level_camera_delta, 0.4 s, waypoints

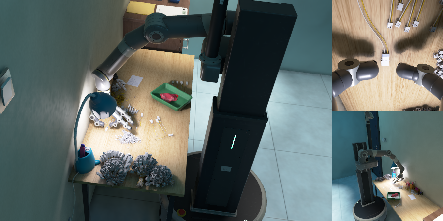R -194 1265 1387, 9 97 -22, 98 -12 -13, 22, tips 0 -24 158, 30 124 157, 0 21 160, -30 125 157. Camera 1287, 5 63 77, 100 -9 0

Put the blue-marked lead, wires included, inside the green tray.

R500504499500500500501t500500500i500500500m500500500r500500500
